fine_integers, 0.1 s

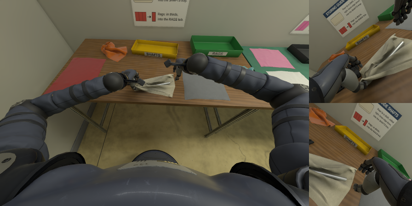R 577 -95 935, 16 10 -98, 99 5 16, 45, tips 15 17 125, 21 77 126, 4 77 126, -13 77 122, -28 80 109. L 532 134 897, 23 -10 -97, -97 5 -24, 47, tips 15 -16 124, 21 -78 125, 4 -78 125, -13 -79 122, -28 -81 109. Base. Head 3 58. Camera 119 4 1352, 53 3 -85, 5 -100 0
57720,-9544,93527,21179,22391,2756,4482,1453,1703,12476,2094,7701,12581,406,7669,12559,-1250,7730,12175,-2775,7972,10948,53181,13398,89739,-20697,22008,-3613,4722,1508,-1583,12422,2112,-7791,12529,390,-7818,12519,-1263,-7880,12157,-2795,-8054,10917,0,0,0,521,10132

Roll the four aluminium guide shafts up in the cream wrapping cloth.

57714,-9544,93526,21179,22389,2754,4499,1466,1671,12479,2088,7693,12601,404,7602,12479,-1253,7710,12172,-2770,7955,10950,52223,13650,88734,-20525,21859,-3844,5033,1511,-1422,12422,2111,-7970,12529,391,-7949,12518,-1260,-7942,12159,-2791,-8096,10915,-2,0,1,525,10127
